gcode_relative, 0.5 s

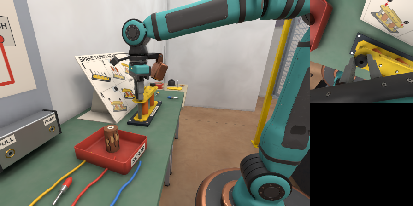R 559 -9 117, 0 0 -100, 57 -82 0, 28. Camera 377 552 303, 19 -92 -35, -98 -21 0

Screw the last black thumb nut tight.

G91 G1 X-0.5 Y-0.1 Z-0.1 A0.0 B0.0 C-12.6 S0.0
